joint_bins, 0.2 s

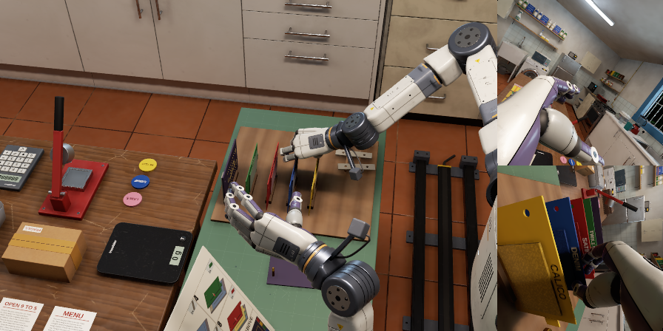R joints -51 104 21 114 14 -39 51, 537 -469 104, 30 -52 -80, 92 39 9, 24, tips 16 47 121, 21 88 126, 4 84 126, -10 40 66, -21 39 60. L joints 45 14 -18 131 26 -66 88, 532 29 487, 38 -92 -11, -88 -33 -34, 96, tips 15 12 123, 21 -106 124, 4 -106 125, -13 -107 122, -28 -104 102. Torso joints 688. Base. Camera 378 761 1304, 17 -69 -71, -98 -20 -4

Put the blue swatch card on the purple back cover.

127 128 128 128 127 128 129 64 128 128 128 128 128 128 128 128 128 128 128 128 128 128 128 128 128 128 128 128 128 128 255 128 128 128 128 128 128 128 128 128 128 128 128 128 128 128 128 128 128 128
